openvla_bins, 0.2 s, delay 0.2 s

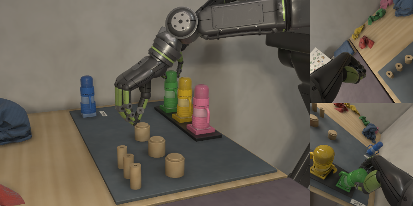R 65 -113 1463, 1 96 27, -94 10 -34, 40, tips 15 19 124, 22 74 125, 3 74 126, -13 67 121, -28 69 109. L -45 30 797, 0 96 29, 98 -6 18, 0, tips 15 -41 124, 21 -51 126, 4 -50 125, -13 -51 122, -28 -53 110. Base. Camera 470, -1 -96 -28

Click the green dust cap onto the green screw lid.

128 131 129 128 128 128 66 129 128 127 128 128 128 128 128 128 128 128 128 128 128 128 128 128 128 128 128 128 0 128 128 128 128 128 128 128 128 128 128 128 128 128 128 128 128 128 128
